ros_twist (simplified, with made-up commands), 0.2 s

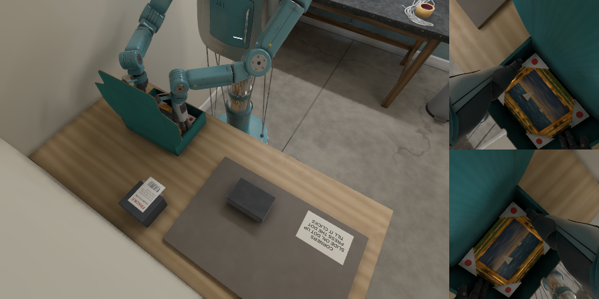R 512 -131 94, 5 74 -67, 4 -67 -74, 30, tips 55 104 74, 27 143 97, 4 153 102. L 511 -49 94, 10 -73 -68, 0 -68 73, 28, tips 55 -104 74, 26 -141 100, 5 -153 102. Base. Camera 939 522 922, -43 -30 -85, -55 84 -1

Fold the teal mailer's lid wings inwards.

right_twist: {linear: {x: 0.002, y: -0.006, z: 0.030}, angular: {x: 0.00, y: 0.00, z: 0.00}}
right_gripper: {position: 0.030}
right_thumb: {thumb_x: 0.000, thumb_y: 0.000, thumb_z: 0.000}
right_index: {index_x: 0.000, index_y: 0.000, index_z: 0.000}
right_middle: {middle_x: 0.000, middle_y: 0.000, middle_z: 0.000}
left_twist: {linear: {x: 0.001, y: 0.005, z: 0.032}, angular: {x: 0.00, y: 0.00, z: 0.00}}
left_gripper: {position: 0.029}
left_thumb: {thumb_x: 0.000, thumb_y: 0.000, thumb_z: 0.000}
left_index: {index_x: 0.000, index_y: 0.000, index_z: 0.000}
left_middle: {middle_x: 0.000, middle_y: 0.000, middle_z: 0.000}
cmd_vel: {linear: {x: 0.000, y: 0.000}, angular: {z: 0.00}}
